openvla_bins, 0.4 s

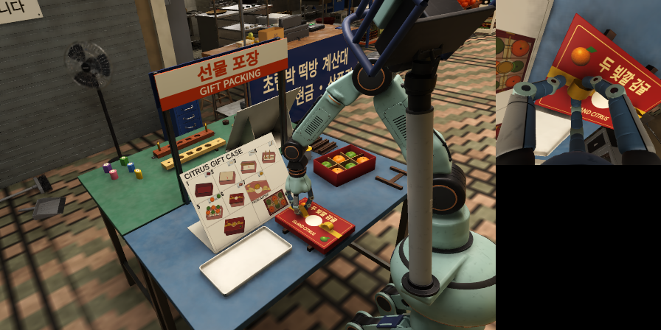R 193 161 1282, 13 87 47, 63 29 -72, 27, tips 0 -30 147, 17 6 149, -16 5 148. Base. Camera 877, -9 -85 -52

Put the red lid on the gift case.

125 103 113 128 128 128 22 128 128 128 128 128 128 128 128 128 128 128 128
